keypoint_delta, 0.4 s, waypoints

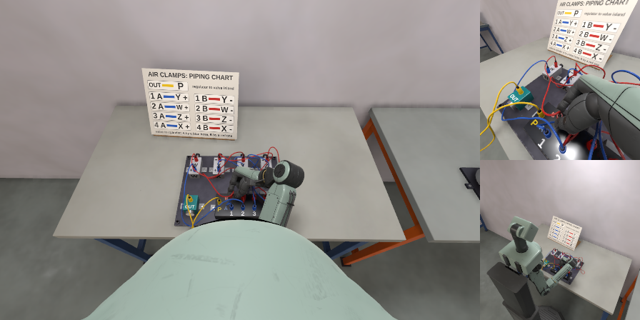R -30 734 342, -48 81 -34, -36 17 92, 0, tips 11 41 149, 23 64 151, 8 54 76, -13 52 68. Base. Head 0 56. Camera 811, 0 83 56, 100 0 0

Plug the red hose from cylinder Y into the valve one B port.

R499504501501500500501500500t510528491i503477490m500499500r500500500 B500500500
